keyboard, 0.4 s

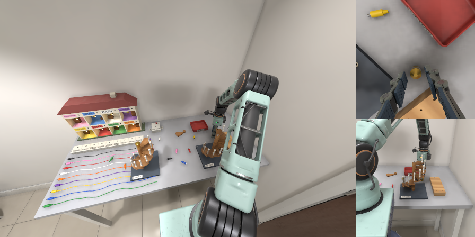R 266 681 594, 1 100 -1, 27 0 96, 40. Base. Camera 730, 0 67 74, 100 0 0

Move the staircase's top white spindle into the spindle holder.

> r46 s3 e14 x6
